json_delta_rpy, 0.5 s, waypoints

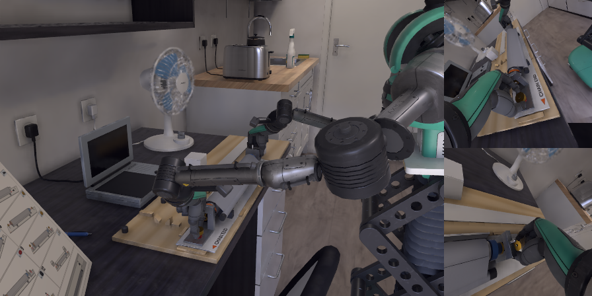R 510 -220 46, 8 -7 -99, 78 -61 11, 11, tips 14 30 124, 16 66 125, 7 45 63, -10 43 56, -22 42 51. L 503 302 46, 1 -12 -99, -16 98 -12, 11, tips 16 -29 124, 15 -65 125, 7 -45 63, -10 -42 56, -22 -42 51. Base. Camera 182 1004 511, 33 -89 -33, -94 -35 0

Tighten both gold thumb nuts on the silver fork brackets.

{"right": {"position": {"x": -0.2, "y": -0.2, "z": 0.9}, "rotation": {"roll": -0.2, "pitch": 0.0, "yaw": 1.0}, "grip": 0.00, "thumb": {"thumb_x": 1.9, "thumb_y": 7.0, "thumb_z": -2.0}, "index": {"index_x": 0.5, "index_y": -7.0, "index_z": -2.0}, "middle": {"middle_x": 0.0, "middle_y": 0.0, "middle_z": -0.1}, "ring": {"ring_x": -0.5, "ring_y": -0.6, "ring_z": 0.7}, "little": {"little_x": 0.3, "little_y": 0.0, "little_z": -0.1}}, "left": {"position": {"x": -1.3, "y": -3.4, "z": 1.8}, "rotation": {"roll": 0.0, "pitch": 0.1, "yaw": 0.6}, "grip": 0.00, "thumb": {"thumb_x": -0.7, "thumb_y": -7.6, "thumb_z": -2.0}, "index": {"index_x": 0.7, "index_y": 5.9, "index_z": -1.2}, "middle": {"middle_x": 0.0, "middle_y": 0.5, "middle_z": 0.7}, "ring": {"ring_x": -1.0, "ring_y": -1.0, "ring_z": -1.0}, "little": {"little_x": 0.5, "little_y": 0.4, "little_z": 0.3}}}
